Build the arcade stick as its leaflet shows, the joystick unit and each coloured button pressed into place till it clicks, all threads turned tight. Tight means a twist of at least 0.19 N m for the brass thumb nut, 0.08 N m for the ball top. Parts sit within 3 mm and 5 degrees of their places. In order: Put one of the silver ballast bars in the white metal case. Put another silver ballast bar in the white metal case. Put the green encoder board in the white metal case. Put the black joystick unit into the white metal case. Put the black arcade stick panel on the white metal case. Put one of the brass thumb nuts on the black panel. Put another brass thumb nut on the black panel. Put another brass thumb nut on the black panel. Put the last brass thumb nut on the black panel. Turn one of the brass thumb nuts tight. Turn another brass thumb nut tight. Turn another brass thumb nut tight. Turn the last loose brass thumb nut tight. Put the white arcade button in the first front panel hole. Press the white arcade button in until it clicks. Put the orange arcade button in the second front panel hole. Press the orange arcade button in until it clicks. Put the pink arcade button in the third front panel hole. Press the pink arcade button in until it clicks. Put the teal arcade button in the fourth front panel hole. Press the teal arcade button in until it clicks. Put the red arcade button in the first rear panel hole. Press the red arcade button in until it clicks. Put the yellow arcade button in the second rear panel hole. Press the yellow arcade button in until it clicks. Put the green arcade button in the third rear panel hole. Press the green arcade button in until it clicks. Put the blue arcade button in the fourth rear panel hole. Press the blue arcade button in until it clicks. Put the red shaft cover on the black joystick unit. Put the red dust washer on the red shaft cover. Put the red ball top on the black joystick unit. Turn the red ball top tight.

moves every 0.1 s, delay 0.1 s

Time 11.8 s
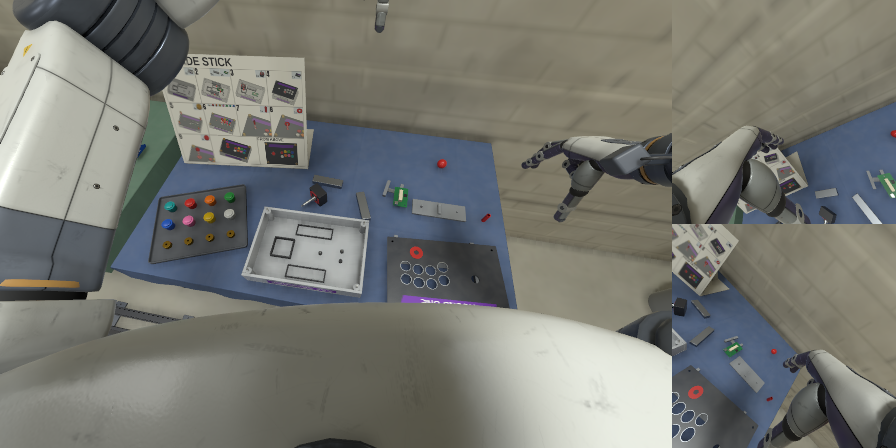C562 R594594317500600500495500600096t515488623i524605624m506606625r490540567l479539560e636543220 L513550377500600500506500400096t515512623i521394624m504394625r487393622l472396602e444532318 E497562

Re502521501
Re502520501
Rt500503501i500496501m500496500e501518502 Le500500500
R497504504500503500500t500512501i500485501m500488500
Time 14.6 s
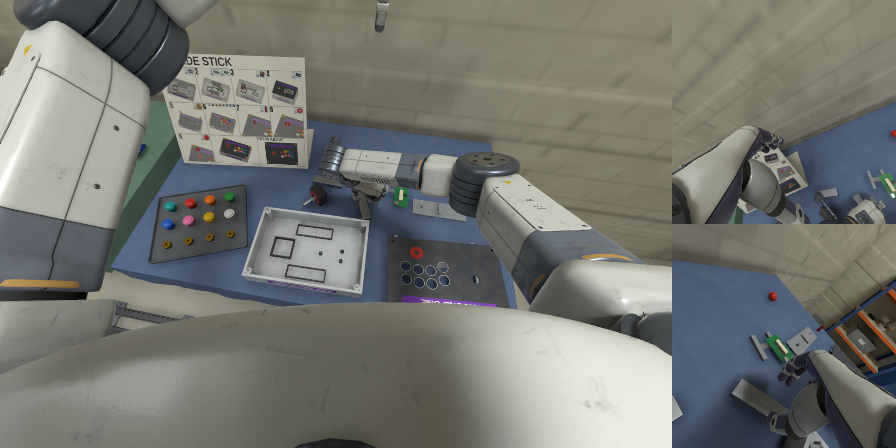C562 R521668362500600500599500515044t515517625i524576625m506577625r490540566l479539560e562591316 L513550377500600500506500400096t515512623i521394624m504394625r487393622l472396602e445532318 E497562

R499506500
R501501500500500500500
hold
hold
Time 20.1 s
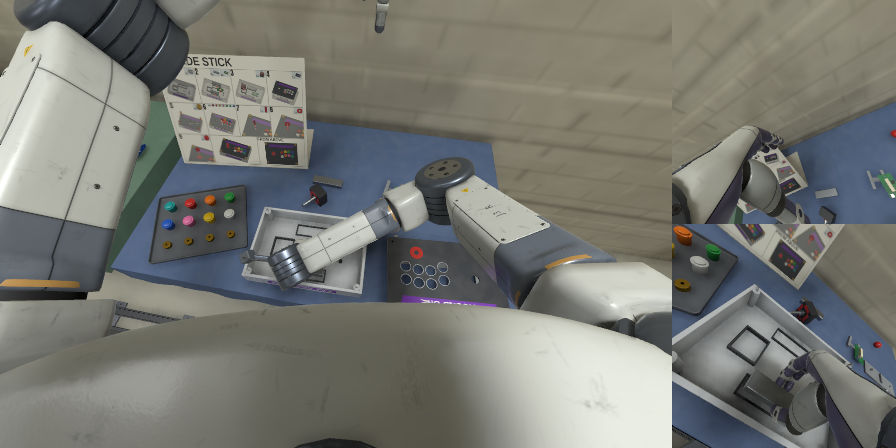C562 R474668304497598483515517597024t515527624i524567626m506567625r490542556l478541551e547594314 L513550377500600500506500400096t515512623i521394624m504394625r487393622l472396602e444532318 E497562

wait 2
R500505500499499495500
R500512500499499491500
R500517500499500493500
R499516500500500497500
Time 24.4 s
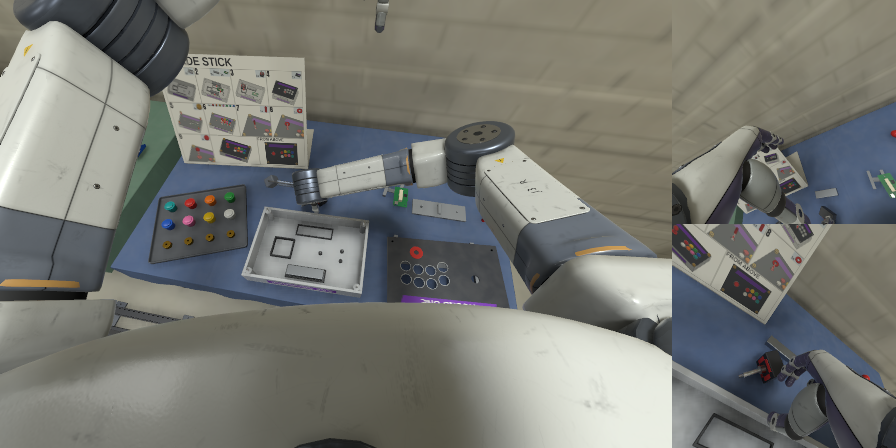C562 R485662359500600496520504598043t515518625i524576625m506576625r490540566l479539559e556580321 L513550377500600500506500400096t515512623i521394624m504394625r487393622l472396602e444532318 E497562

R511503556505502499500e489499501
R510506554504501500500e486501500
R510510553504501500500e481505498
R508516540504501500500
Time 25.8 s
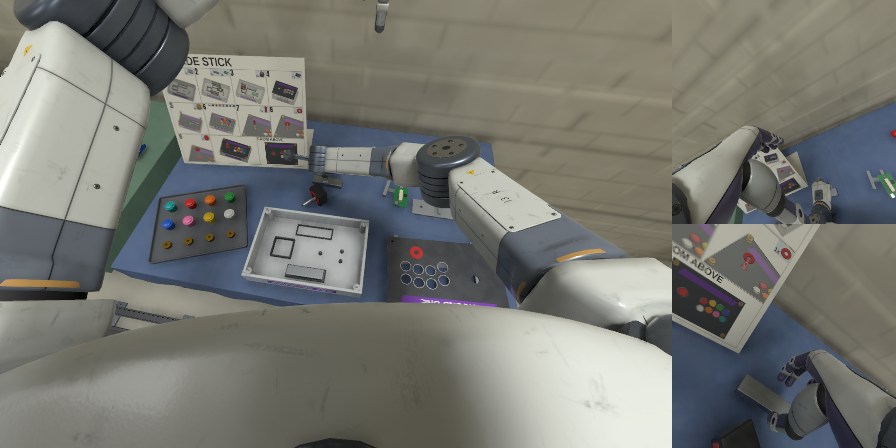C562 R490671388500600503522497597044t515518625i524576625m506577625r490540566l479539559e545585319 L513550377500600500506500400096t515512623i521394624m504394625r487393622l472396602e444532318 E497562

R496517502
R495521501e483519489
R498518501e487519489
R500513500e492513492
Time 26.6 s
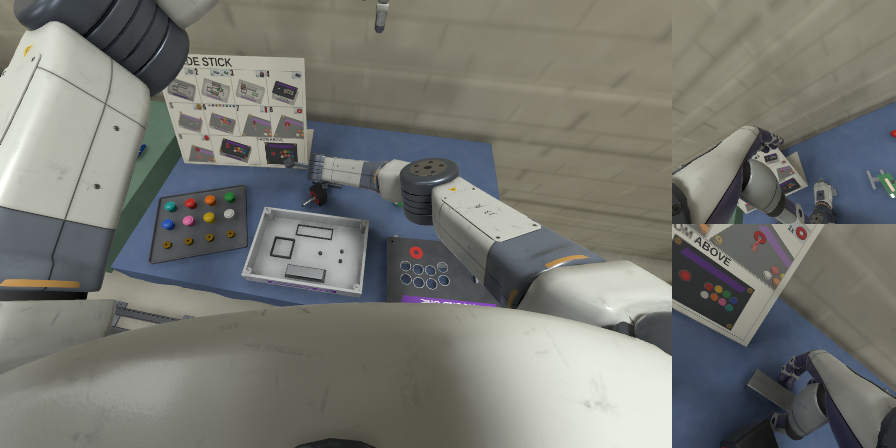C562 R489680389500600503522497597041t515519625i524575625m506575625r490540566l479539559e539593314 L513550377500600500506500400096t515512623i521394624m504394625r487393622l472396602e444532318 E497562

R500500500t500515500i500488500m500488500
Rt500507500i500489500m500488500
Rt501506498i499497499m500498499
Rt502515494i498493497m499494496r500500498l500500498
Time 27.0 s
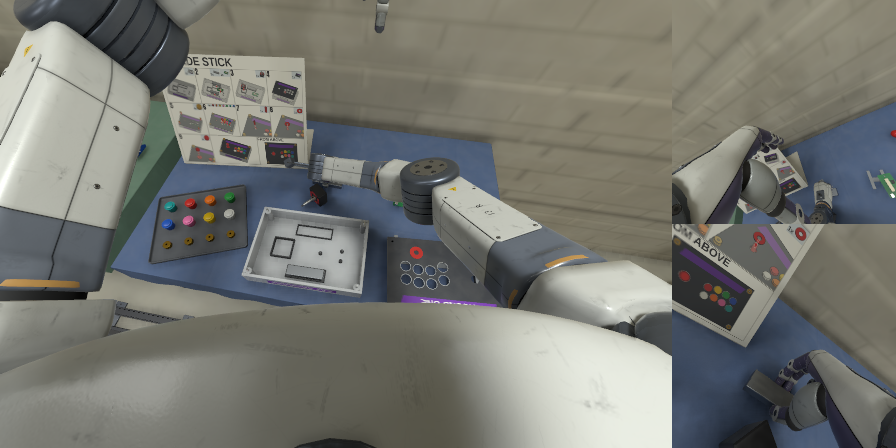C562 R489679389500600504522496597026t515526626i525567627m507567627r490540566l479539559e539593314 L513550377500600500506500400096t515512623i521394624m504394625r487393622l472396602e444532318 E497562

Rt503525491i498491496m499492495r500500497
Rt503525491i498488496m499489495l501500497
Rr500500497
Rr500500497l501501498
Rl500500498
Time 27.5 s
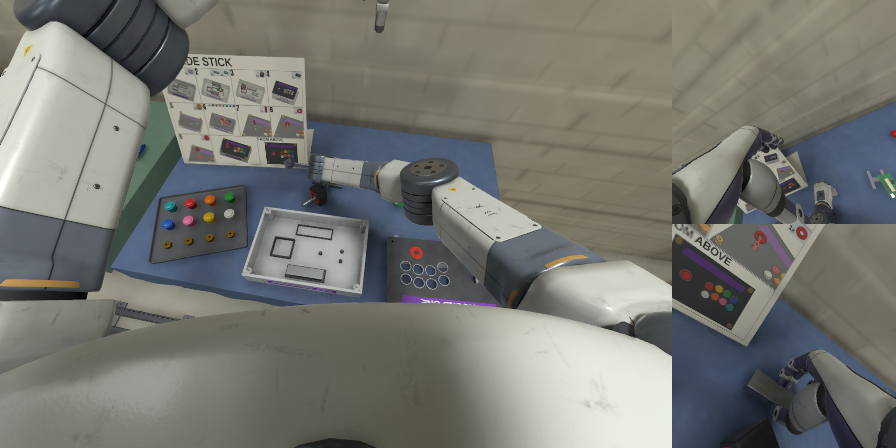C562 R489680389500600503522497598024t515528624i524568625m506568625r490540561l479540555e539593314 L513550377500600500506500400096t515512623i521394624m504394625r487393622l472396602e444532318 E497562

Rr500500497l500500498
hold
Rt502523492r500501497l500501498
R500494500
R500484500e511497505
R499469497r500501498l500501498e521492509
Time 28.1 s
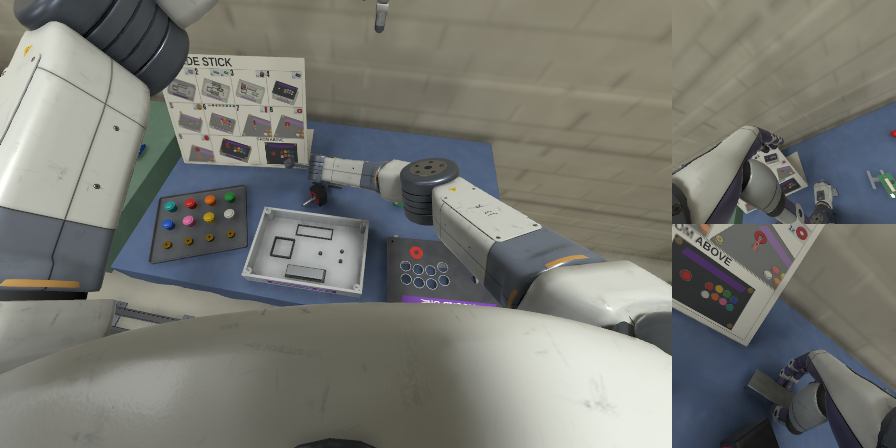C562 R489679388501600503522497597024t514528624i524568625m506568625r490541558l479541553e541592314 L513550377500600500506500400096t515512623i521394624m504394625r487393622l472396602e444532318 E497562

R499456491501500499500
R496451480503499499500
R493459465505499499500r499502499
R491472452506498499500
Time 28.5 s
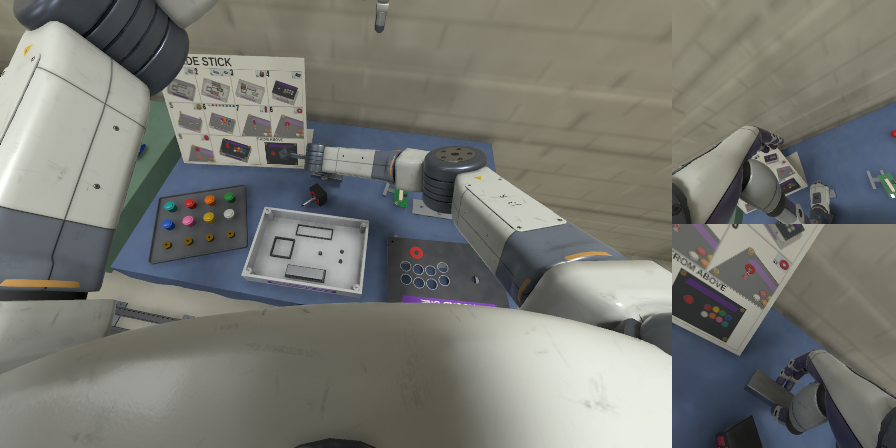C562 R489665385501600505522495597024t514528624i524568625m506568625r490542556l478542551e550588318 L513550376500600500506500400096t515512623i521394624m504394625r487393622l472396602e444532318 E497562

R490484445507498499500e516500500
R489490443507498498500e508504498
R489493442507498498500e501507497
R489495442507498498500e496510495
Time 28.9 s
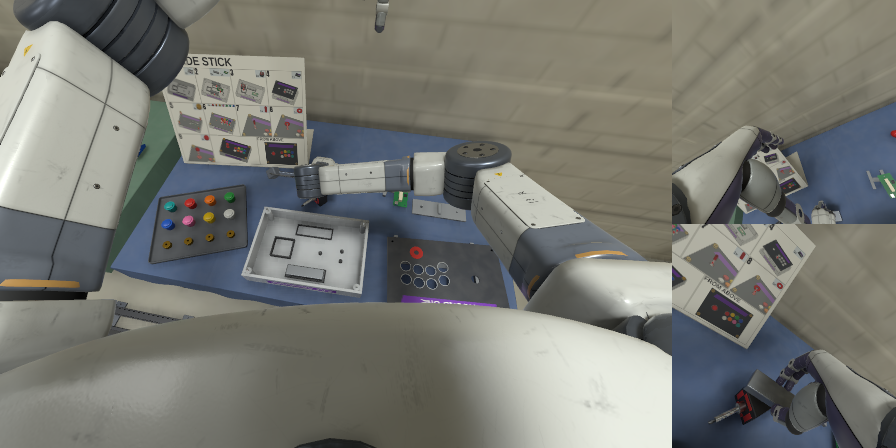C562 R485656362503599517519483597024t514528624i524568625m506568625r490543556l478542551e557588317 L513550377500600500506500400096t515512623i521394624m504394625r487393622l472396602e444532318 E497562

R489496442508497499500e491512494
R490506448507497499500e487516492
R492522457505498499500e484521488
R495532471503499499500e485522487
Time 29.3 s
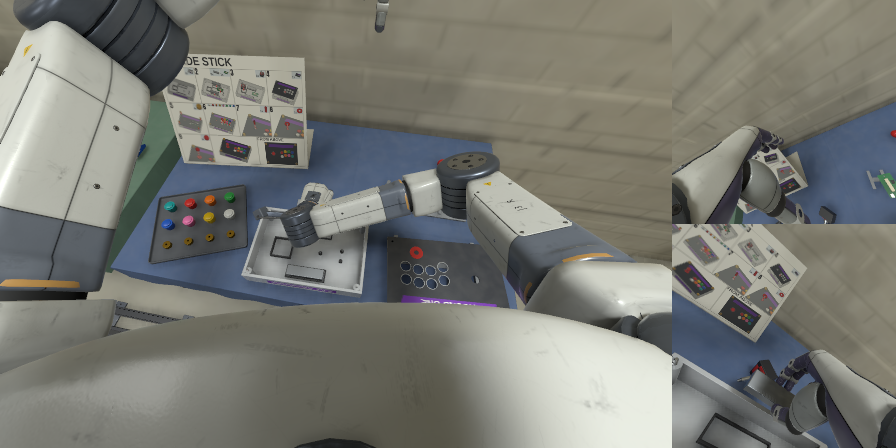C562 R481657341503596527515473595006t515540621i523561623m506562623r490543556l478542551e553594314 L513550377500600500506500400096t515512623i521394624m504394625r487393622l472396602e444532318 E497562

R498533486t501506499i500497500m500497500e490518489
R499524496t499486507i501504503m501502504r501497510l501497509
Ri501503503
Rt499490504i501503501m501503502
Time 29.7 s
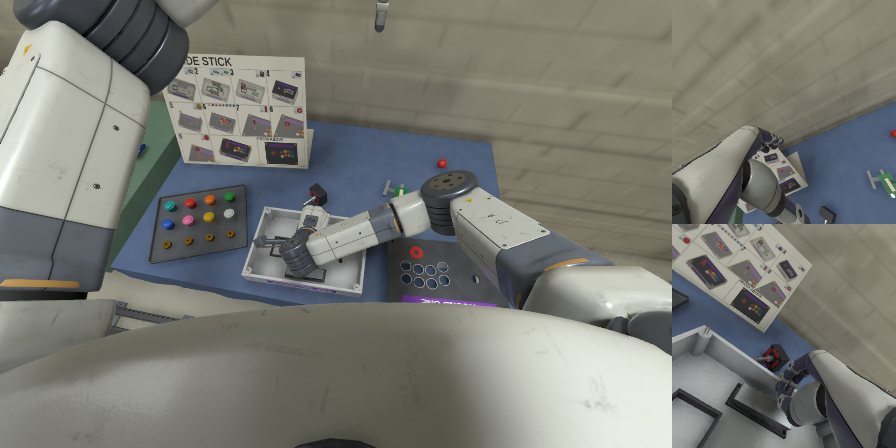C562 R480668336504596529514471595001t516543622i523560625m506558624r490541561l479539555e551599311 L513550377500600500506500400096t515512623i521394624m504394625r487393622l472396602e444532318 E497562

Rt500495501i501499500m500500501l500500502
R500500500t500490500i500506500m500508500
Rt500481500i500516500m500516500
Rt500484500i500515500
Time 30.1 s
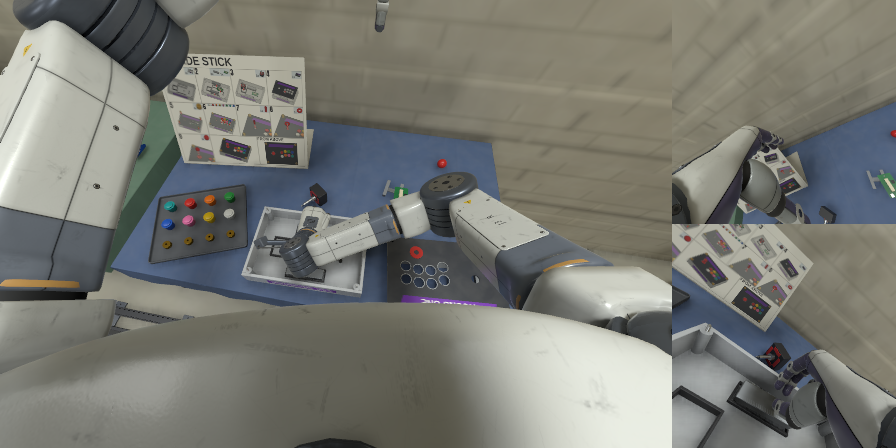C562 R480668336504596529514471595013t515533624i524561625m506561625r491540566l479539560e551599311 L513550377500600500506500400096t515512623i521394624m504394625r487393622l472396602e444532318 E497562

hold
Rm500503500
hold
hold
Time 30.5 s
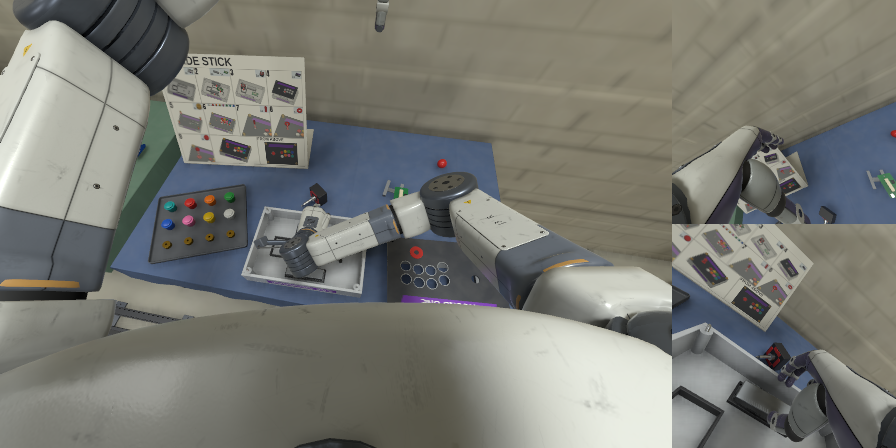C562 R480668336504596529514471595044t515517624i524576625m507576625r491540566l479539559e551599311 L513550377500600500506500400096t515512623i521394624m504394625r487393622l472396602e444532318 E497562

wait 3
R500506501t500502500
R500512501t501508499i499497499m500497499r499500499l500501499
R500515501500501500500t500503500i500497500m500497500r500500501l500501500
R500513501t500508499i500496500m500496500r500500499l500500499
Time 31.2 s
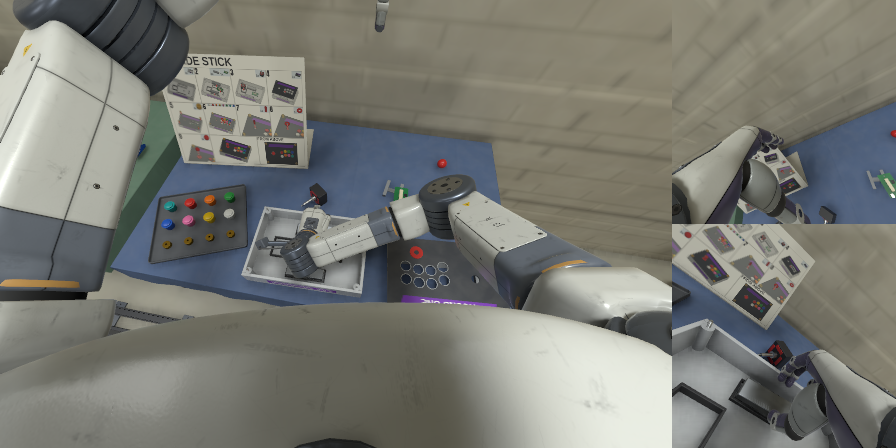C562 R480672336504596529515471595037t516522624i523574625m507574625r490540565l479539559e550601310 L513550377500600500506500400096t515512623i521394624m504394625r487393622l472396602e444532318 E497562

R500508501t499498501i500499501m500500501r500500501l500500501
R500503500
hold
hold
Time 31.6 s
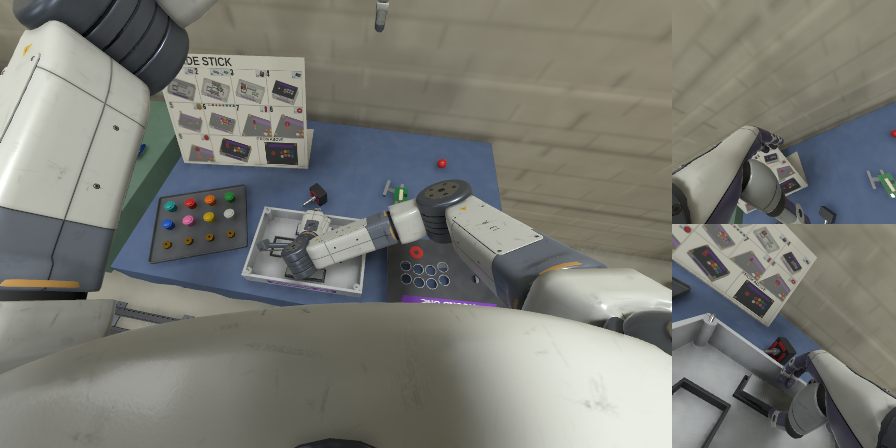C562 R480674336504596529515471594037t515521625i524573626m507573625r490540566l478539560e550602309 L513550377500600500506500400096t515512623i521394624m504394625r487393622l472396602e444532318 E497562

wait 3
R500503500
R500505501m499501500
R500507500
R500507501
R500507502
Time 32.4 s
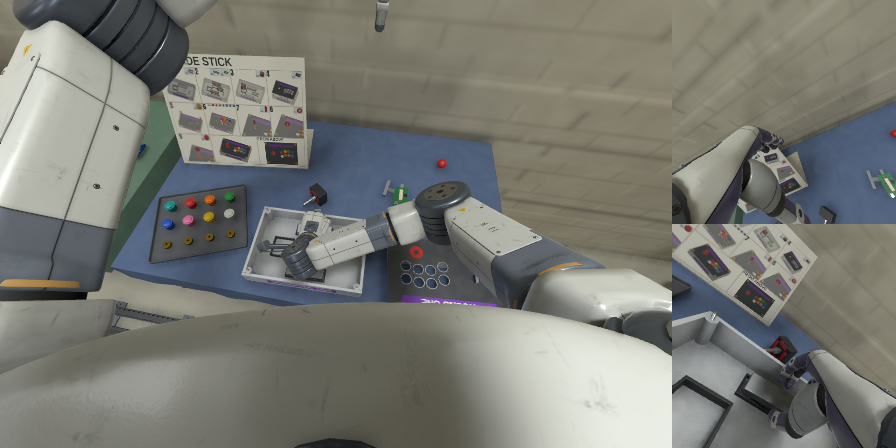C562 R480675336504596529515471594037t515521625i524573626m506572625r490540566l478539560e549603308 L513550377500600500506500400096t515512623i521394624m504394625r487393622l472396602e444532318 E497562

R501506502
Rm501503501
R500500501m501504501
Rm501504501
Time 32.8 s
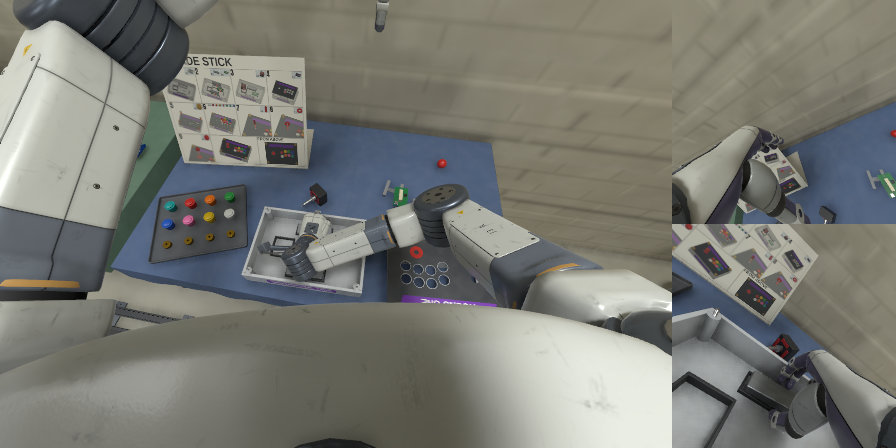C562 R480676336504595530515470594037t515521625i524573626m506572625r490540566l478539560e549604308 L513549377500600500506500400096t515512623i521394624m504394625r487393622l472396602e444532318 E497562

R500500502
Rm501504501
hold
hold
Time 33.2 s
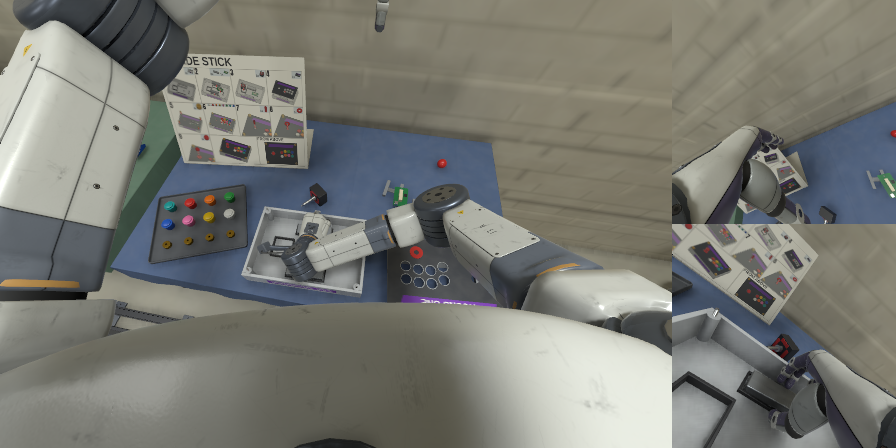C562 R480676336504596529515471594037t515521625i524573626m506572625r490540566l478539560e549604308 L513550377500600500506500400096t515512623i521394624m504394625r487393622l472396602e444532318 E497562

R501501502t500507500i500494500m500502501
Rm500501500
R501502502i500494500
R501503502t500506499i500499499m500501500
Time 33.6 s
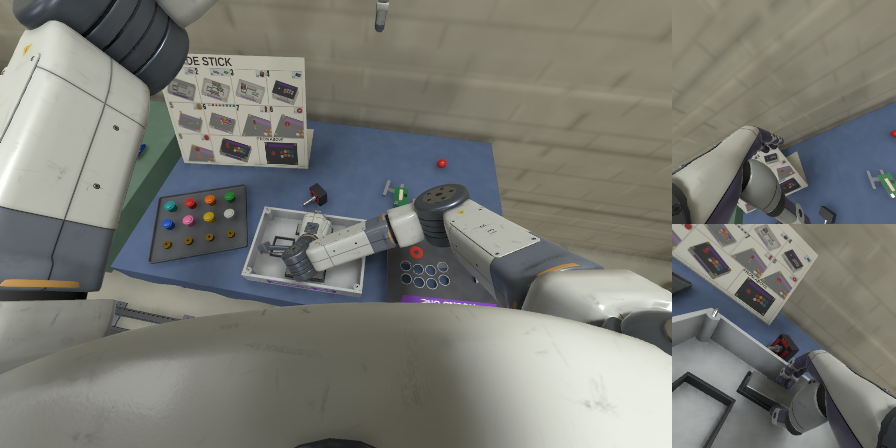C562 R480676336504596529515470594029t515527625i524570626m506571625r490540566l478539560e549604308 L513550377500600500506500400096t515512623i521394624m504394625r487393622l472396602e444532318 E497562

R501504501499499499500t501504499i500496499m500498500l501500499
Rt501508498i500495499m500496500r500500498l501500498
Rt501507498i499494499m500496499r500500497l501500497
Rt501508498
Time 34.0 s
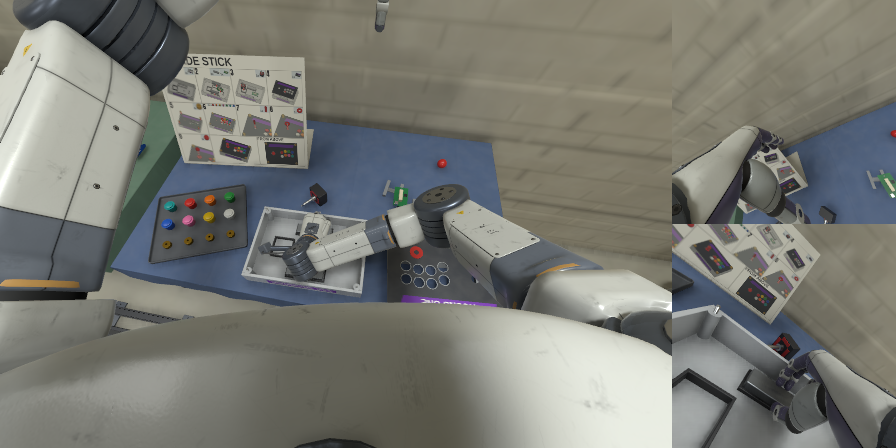C562 R480677336505596529514471595022t515530624i524566625m506568625r490540564l479539558e549604308 L513550377500600500506500400096t515512623i521394624m504394625r487393622l472396602e444532318 E497562

R500501501t501509498i499495499m500497499r500500497l500500498
Rt501510497m500496499r500500497l500500498
Rt501512497i500494499l500500498
Rt501513496m500495498r500501497l500501498
R500501500t501514496i499494498l500501498
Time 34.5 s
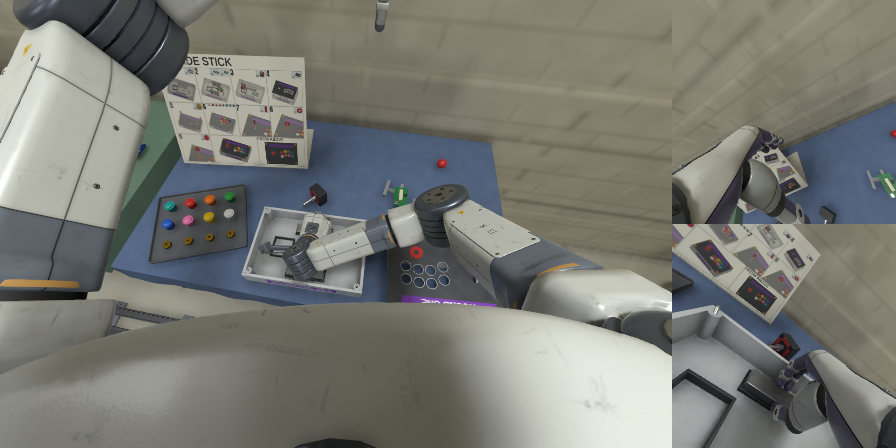C562 R480677336505596529514471595021t515530624i524565625m507568625r490541560l479540554e549604308 L513550377500600500506500400096t515512623i521394624m504394625r487393622l472396602e444532318 E497562

R500501499t502515495i499493498m499495498r500501498l500501498
R500501498t502516495m499494498r500501498l500501498
R500501498
Rt502517494i499491497m500493497r500501498l500501498
hold
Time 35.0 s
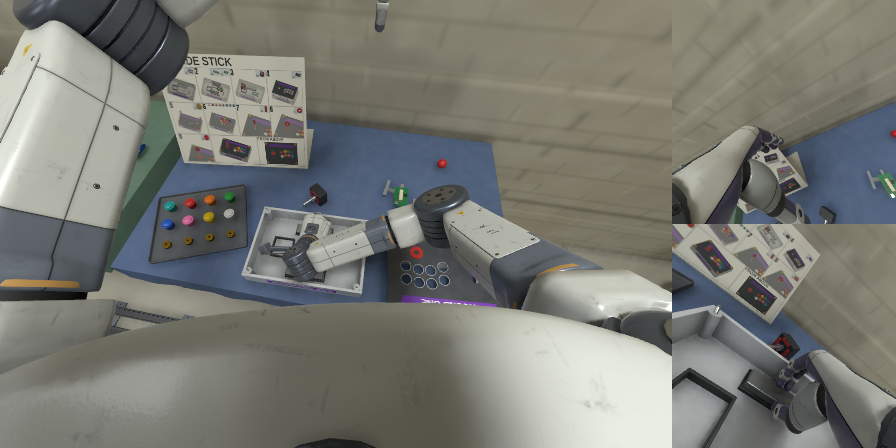C562 R480677336505596529514471595020t515532623i523566625m506569625r490542557l478541552e549604308 L513550377500600500506500400096t515512623i521394624m504394625r487393622l472396602e444532318 E497562

Rt502518494i499489497m500491497r499501499
hold
hold
R500501499
hold
R500501498
hold
hold
hold
R500500500500500500500
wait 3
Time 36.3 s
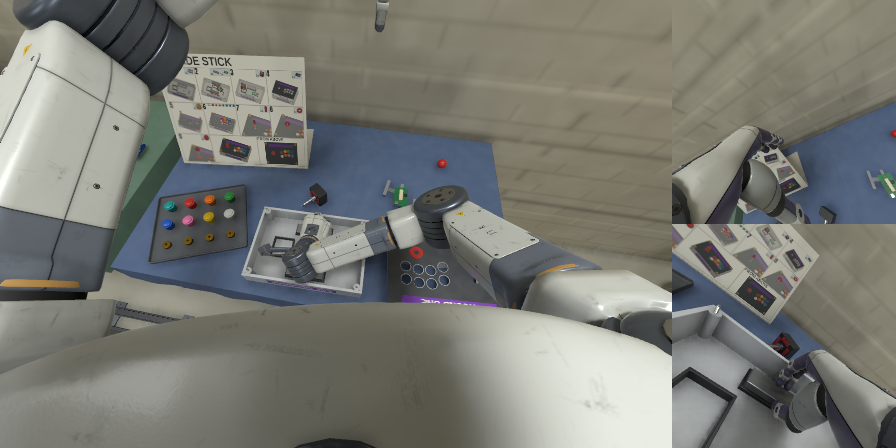C562 R480677335505595529514470594020t515532624i524566626m507569625r490542556l478542551e549604307 L513550377500600500506500400096t515512623i521394624m504394625r487393622l472396602e444532318 E497562

Rt501510497i499493498m500494498
Rt500502500i500499500m500499500
Rt500498500i500502500m500502500
Rt500496500i500504500m500504500
Rt500496500i500504500m500504500
Rm500501500
Ri500502500m500498500
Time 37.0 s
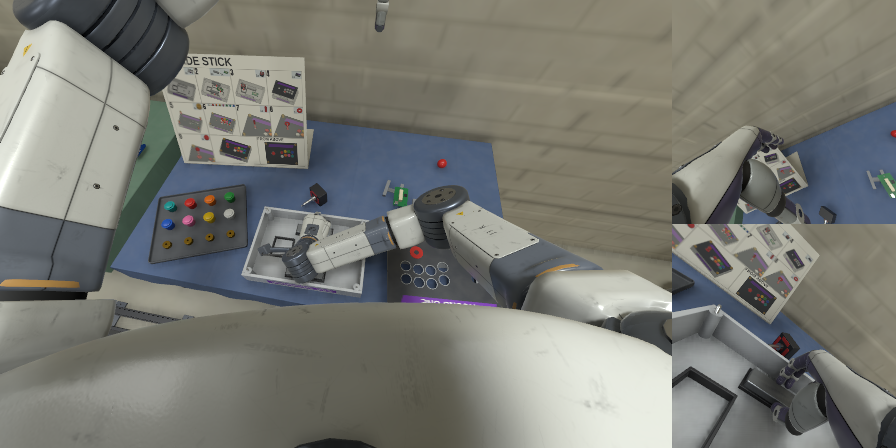C562 R480677335505596529514470594028t515528624i524571626m507573625r490542556l478542551e549604307 L513550377500600500506500400096t515512623i521394624m504394625r487393622l472396602e444532318 E497562

Rm500498500
Rt500498500r500500501l500500501
Rt500496500r500500502l501498503
Ri500499500r500498506l501497504
Rt500497501r500499504l500499504
Rt500498501l500499502
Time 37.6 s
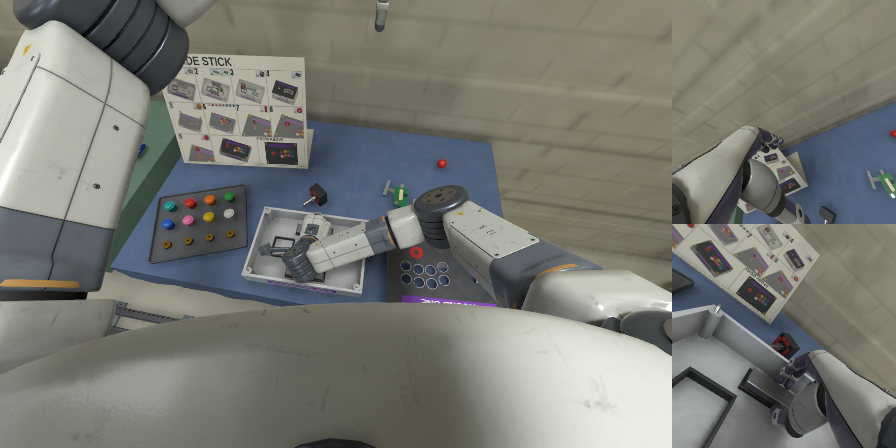C562 R480677335505596529514470594031t515525624i524571626m507571625r490541560l479539554e549604307 L513550377500600500506500400096t515512623i521394624m504394625r487393622l472396602e444532318 E497562

R500499500r500500502l500500502
R500492498
R500482497499500500500t500502500i500498500m500497500r500499504l501500504
R502467498499502500500t501505499i500497499m500497499l501500502
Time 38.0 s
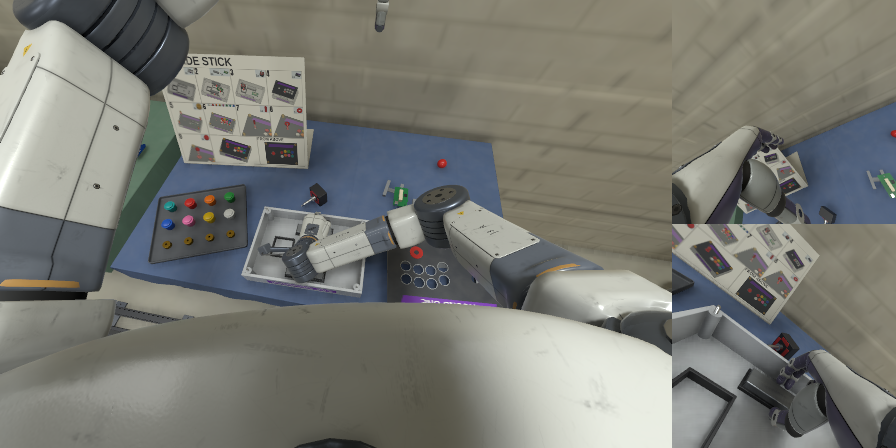C562 R480675335505596529514471595033t515523625i524571626m507571625r490541563l478539557e550603308 L513550377500600500506500400096t515512623i521394624m504394625r487393622l472396602e444532318 E497562

R506456500499505501500t500502500i500498500m500498500l501500502e510484512
R521464508499513502500e515487509
R537482519498523504500e521496503
R548497526496530505500e525503497
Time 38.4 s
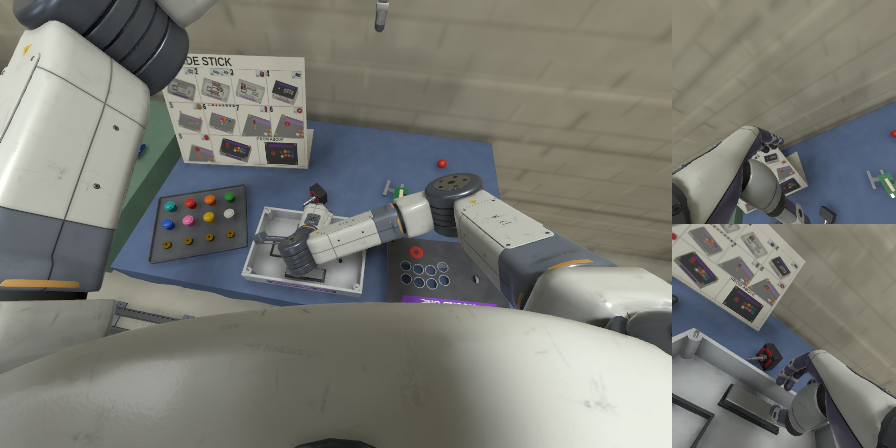C562 R486661337506596527526473592028t515526625i524568626m507569625r490540566l479539559e557599311 L513550377500600500506500400096t515512623i521394624m504394625r487393622l472396602e445532318 E497562

R550503527496531505500e524505494
R551505527496531505500e522504494
R550505527497531505500e520503494
R550505528497532505500e518502495
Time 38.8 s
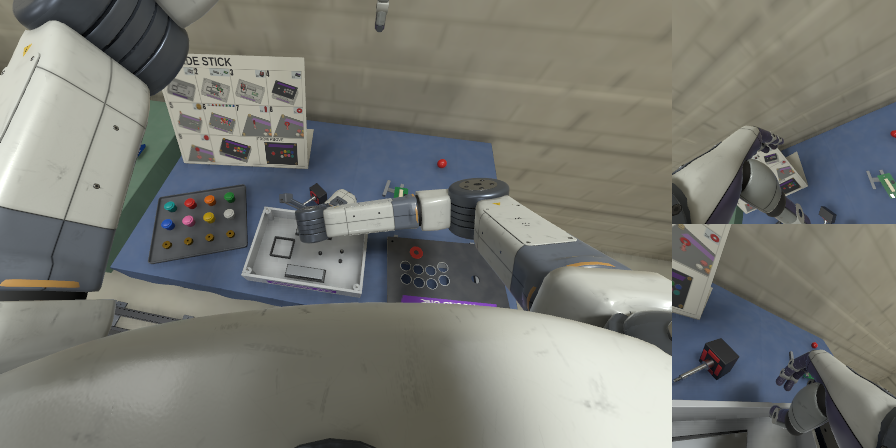C562 R506662347508598518565481573028t515525625i524568626m507569625r490540566l479539559e566601309 L513550377500600500506500400096t515512623i521394624m504394625r487393622l472396602e444532318 E497562

R550505528496531505500e516501496
R552505528496531505500e514500497
R551504527496531505500e511498499
R551504527496531505500
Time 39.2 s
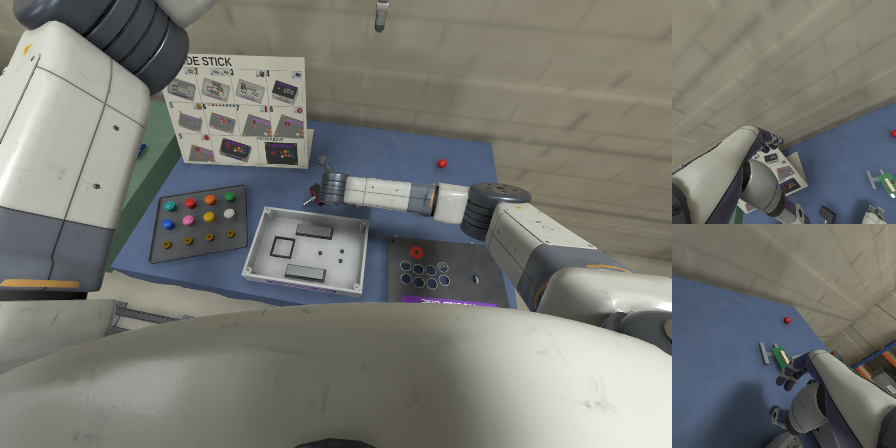C562 R524664357507599510589489544028t515525625i524568626m507569625r490540566l479539559e571601308 L513550377500600500506500400096t515512623i521394624m504394625r487393622l472396602e444532318 E497562

R550504527497531505500
R549505526497529504500
R545505524497527504500
R532509517498520503500
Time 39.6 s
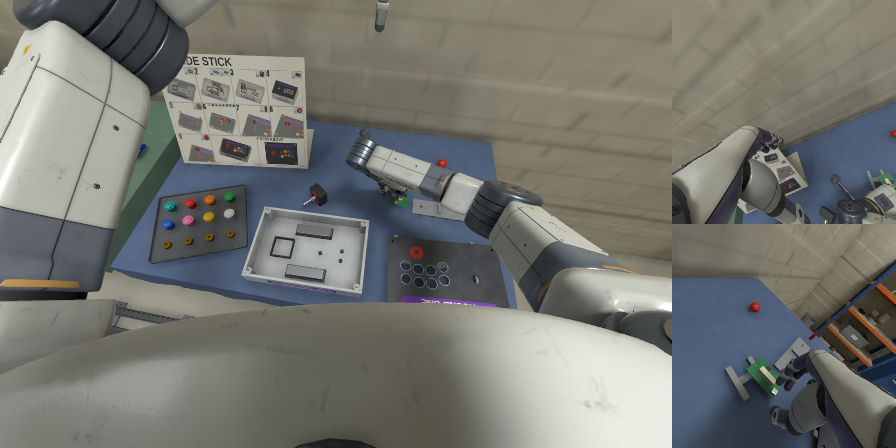C562 R544666368503600502600497502028t515525625i524568626m507569625r490540566l479539559e573600308 L513550377500600500506500400096t515512623i521394624m504394625r487393622l472396602e444532318 E497562

R519513510499512502500
R507511504
R502505502500501500500
hold
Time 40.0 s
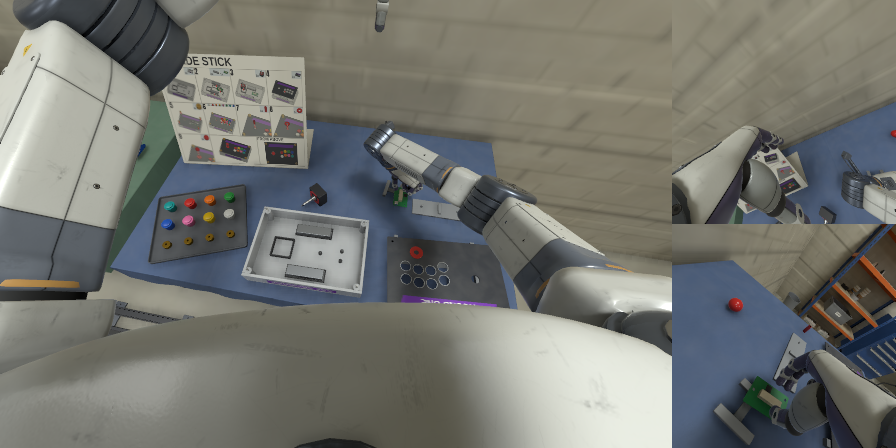C562 R553670372500600500598500482028t515525625i524568626m507569625r490540566l479539559e570599309 L513550377500600500506500400096t515512623i521394624m504394625r487393622l472396602e444532318 E497562

hold
hold
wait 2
R500507499501502500500
R500514499501504500500
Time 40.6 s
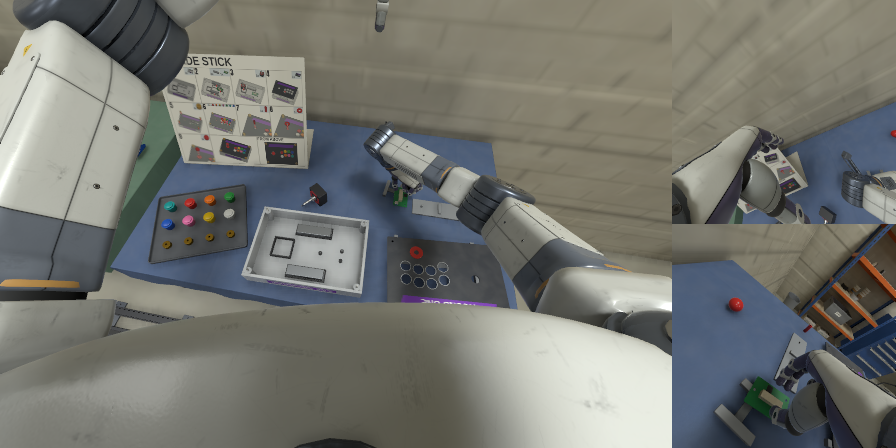C562 R553671373500600500598500481028t515525625i524568626m507569625r490540566l479539559e569599309 L513550377500600500506500400096t515512623i521394624m504394625r487393622l472396602e444532318 E497562

R500519499
R500517500
R500511500
hold
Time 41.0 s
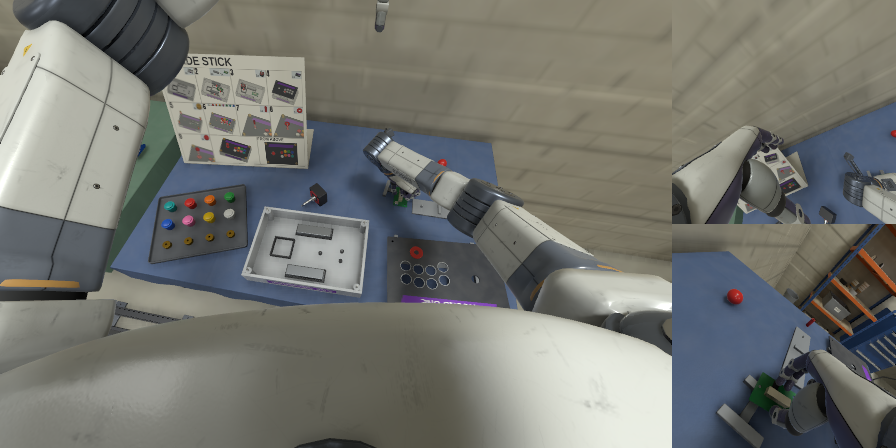C562 R553677372500600500598500479028t515525625i524568626m507569625r490540566l479539559e565601309 L513550377500600500506500400096t515512623i521394624m504394625r487393622l472396602e445532318 E497562

hold
Rt500505500i500494500m500495500
hold
Rt500505500i500493500m500494500
Rt500505500i500493500m500494500
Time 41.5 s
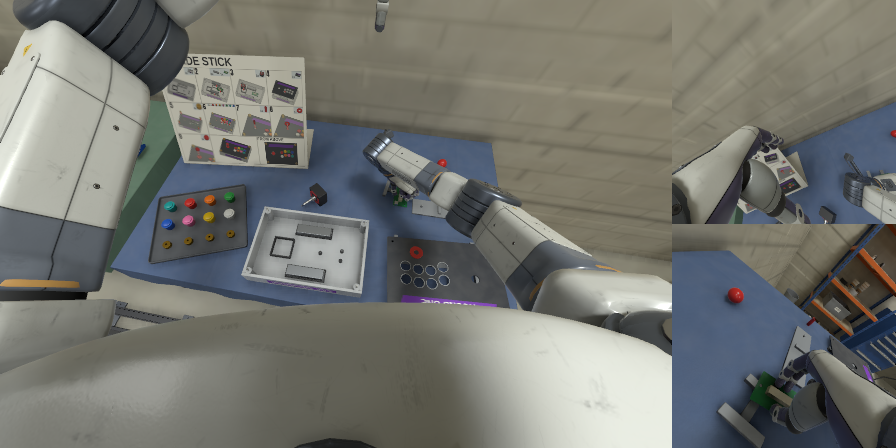C562 R553677372500600501598500479021t515529625i524564626m507565626r490540566l479539559e565601309 L513550377500600500506500400096t515512623i521394624m504394625r487393622l472396602e444532318 E497562

Rt500505500i500494500m500494500
Rt500505500i500493500m500494500
Rt500505500i500493500m500494500
Rt500505498i499496498m500498498
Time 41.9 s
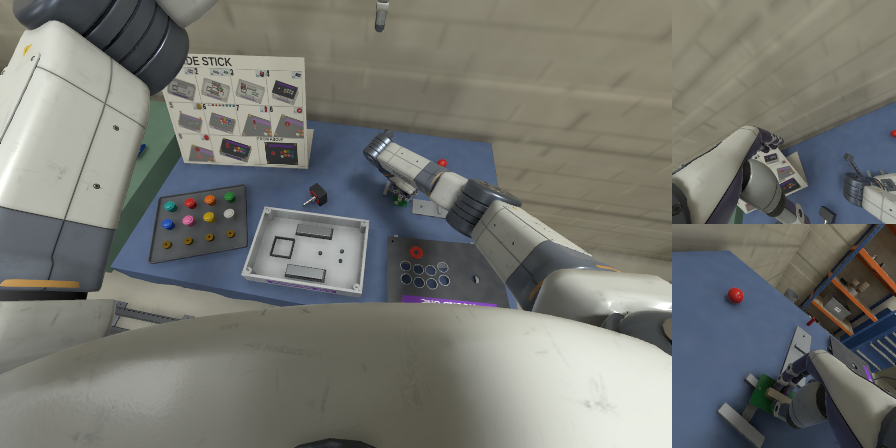C562 R553677372500600501598500479009t515533625i524557626m507558626r490540566l479539559e565601309 L513550377500600500506500400096t515512623i521394624m504394625r487393622l472396602e444532318 E497562

Rt501514495i498494497m499495497r500500498l500500498
R500501500t502522491i497492495m499492495r500500497
Rt503523491i498490495m499490495l501500497
Ri498488495r500500497
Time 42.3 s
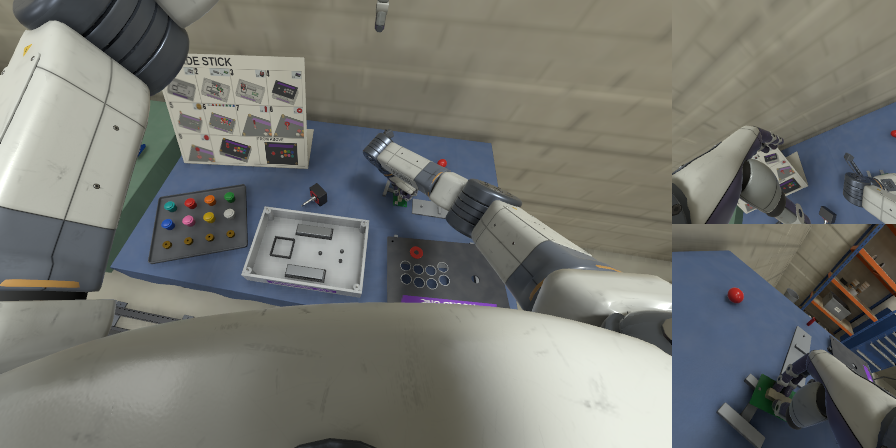C562 R553677372500600501598500479007t515535624i524557626m506558625r490540564l479539558e565601309 L513550377500600500506500400096t515512623i521394624m504394625r487393622l472396602e444532318 E497562

Rt503520492r500500497l501501497
Ri497488496m499489495
Rt503521492r500500497l500500498
Rr500501497l500500498
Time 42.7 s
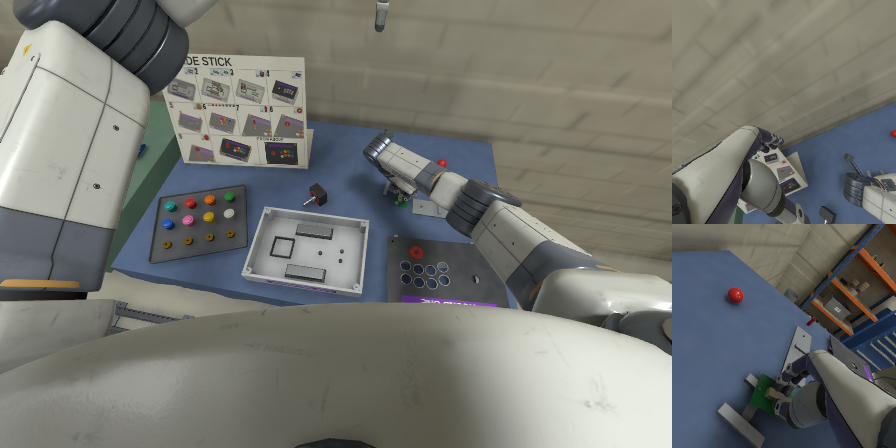C562 R553677372500600501598500479006t515535624i525556626m506558625r490540561l479540555e565601309 L513550377500600500506500400096t515512623i521394624m504394625r487393622l472396602e444532318 E497562

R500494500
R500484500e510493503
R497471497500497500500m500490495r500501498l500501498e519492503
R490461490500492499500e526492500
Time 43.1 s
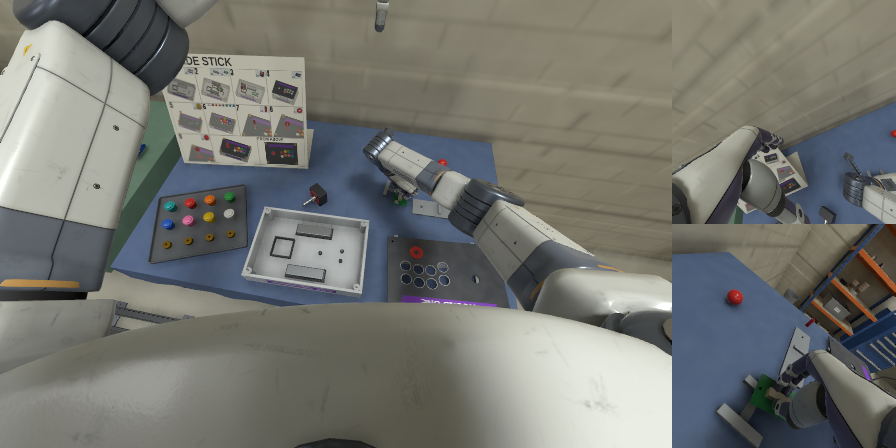C562 R553673372500600501598500479006t515535624i524556626m506557625r490541558l479540553e569599309 L513550377500600500506500400096t515512623i521394624m504394625r487393622l472396602e444532318 E497562

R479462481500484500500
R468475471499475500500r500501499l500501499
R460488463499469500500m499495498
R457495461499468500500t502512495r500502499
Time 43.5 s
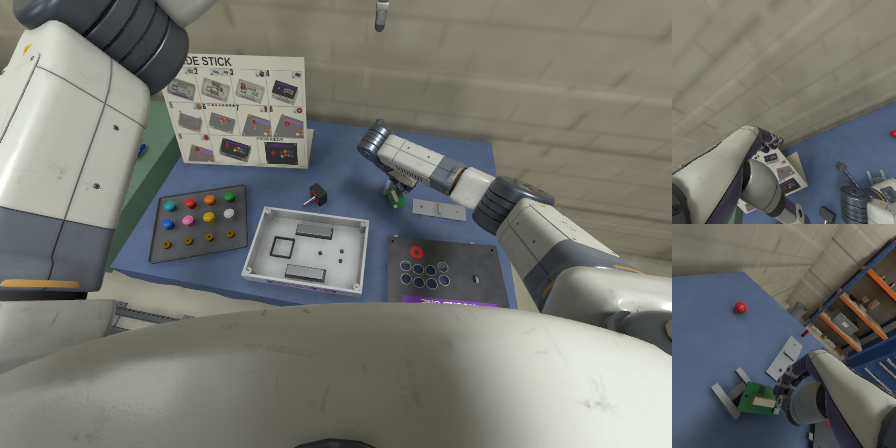C562 R544660363500600501600500505000t516545621i523551624m506552622r490542556l478541551e579599307 L513550377500600500506500400096t515512623i521394624m504394625r487393622l472396602e444532318 E497562

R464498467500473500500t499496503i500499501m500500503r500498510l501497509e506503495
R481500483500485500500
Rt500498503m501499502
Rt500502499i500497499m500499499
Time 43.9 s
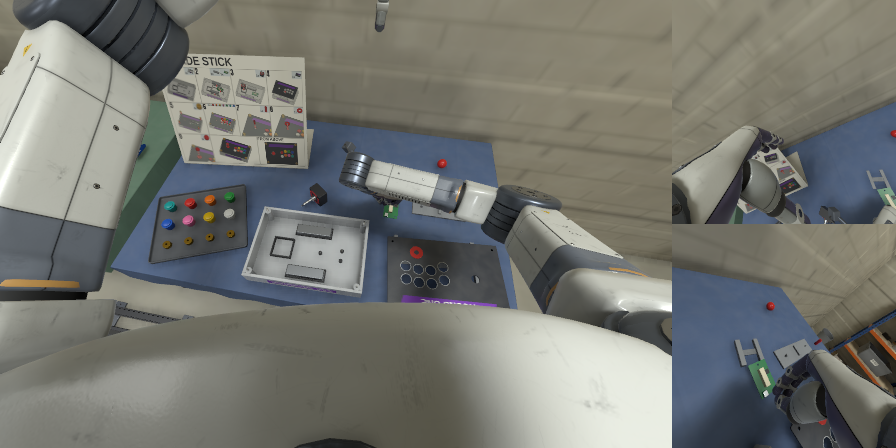C562 R532660353500600501594499535000t515542624i524552626m506552625r490540563l479539557e581600306 L513550377500600500506500400096t515512623i521394624m504394625r487393622l472396602e445532318 E497562

R500500500500500500500t501504499i499497499l500501500
Rt500498499i500503500m500504500
Rt500489501i500511501m500512501
Rt500484501i502517501m500516501
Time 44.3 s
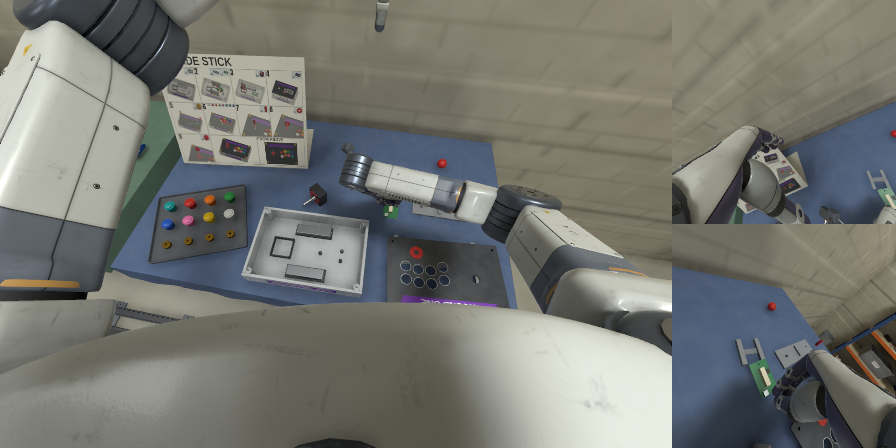C562 R532660353500600501594499535000t515541624i524552625m506553625r490540566l479539559e581600305 L513550377500600500506500400096t515512623i521394624m504394625r487393622l472396602e444532318 E497562

Ri500514500
Rt500492500
hold
hold
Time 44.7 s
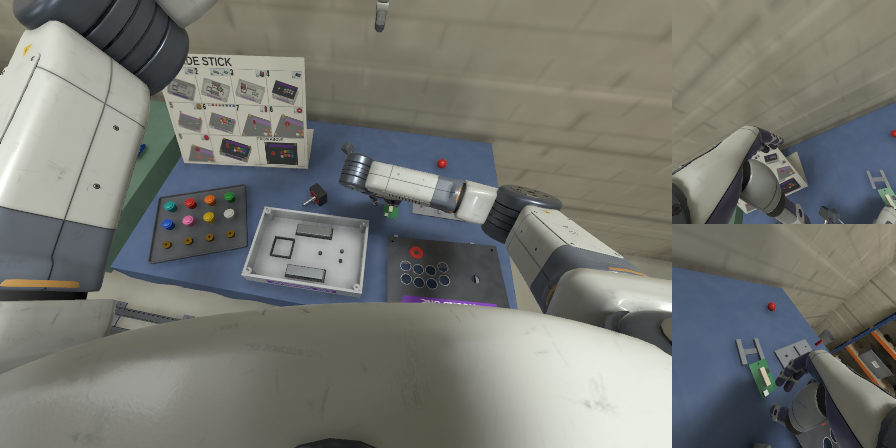C562 R532660353500600501594499535026t515527625i524567626m506568626r490540566l479539559e580600305 L513550377500600500506500400096t515512623i521394624m504394625r487393622l472396602e444532318 E497562

hold
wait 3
R504503503501505500500
R508507505503511499500
R511510507504515499500
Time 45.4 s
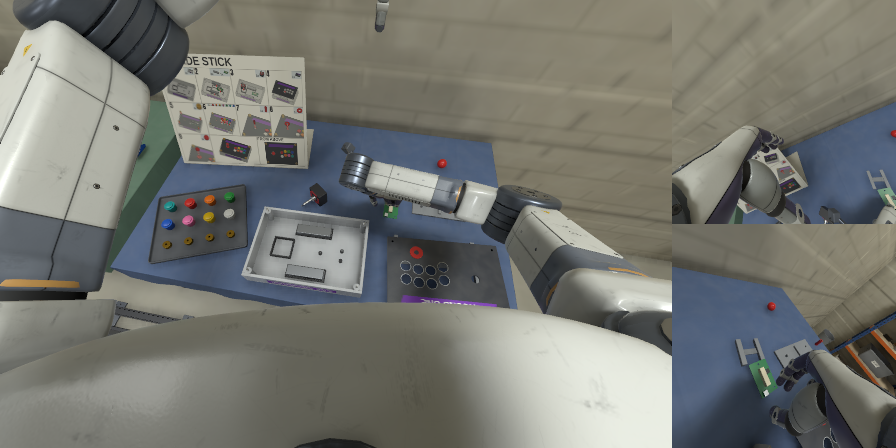C562 R533660353500600501594499533028t515525625i524568626m506568626r490540566l479539559e580600305 L513550377500600500506500400096t515512623i521394624m504394625r487393622l472396602e444532318 E497562

R512511509504517499500
R513512510504519499500
R514512510505519498500
R513512509505519498500
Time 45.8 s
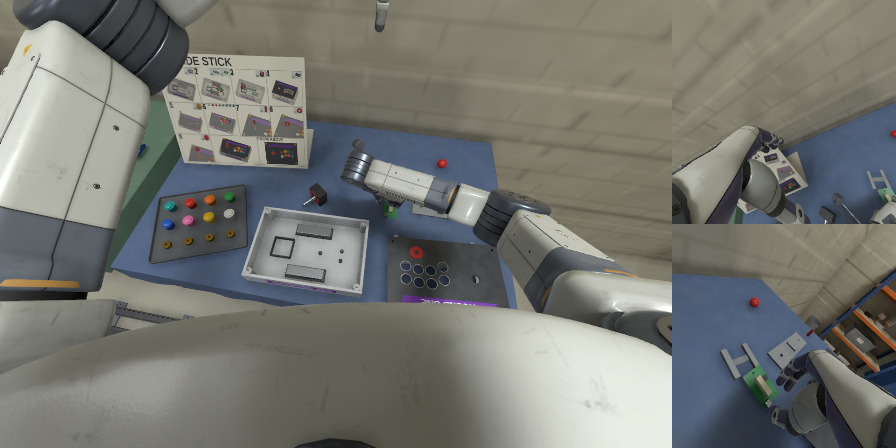C562 R539665358503600507600496506028t515525625i524568626m506568626r490540566l479539559e576604304 L513550377500600500506500400096t515512623i521394624m504394625r487393622l472396602e444532318 E497562

R512512509505518499500
R510513508504515499500
R508512506503511499500e492501502
R505507503
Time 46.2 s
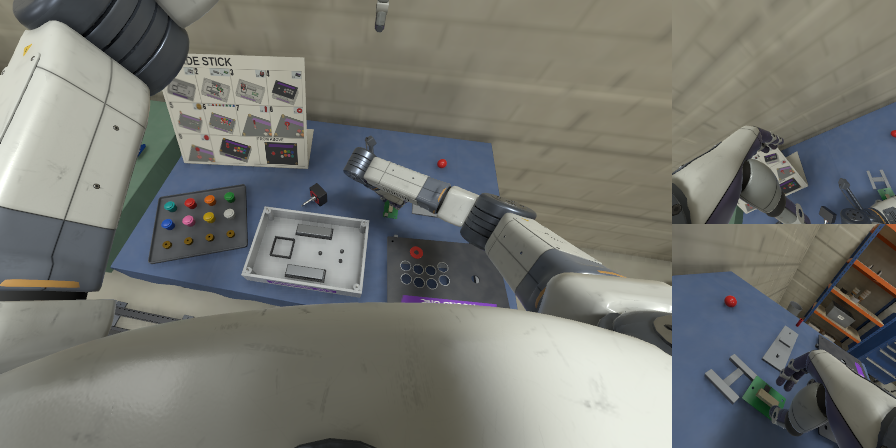C562 R543670361507599512598495483028t515525625i524568626m506568626r490540566l479539559e571605304 L513550377500600500506500400096t515512623i521394624m504394625r487393622l472396602e444532318 E497562

R502502501501502500500
hold
hold
hold
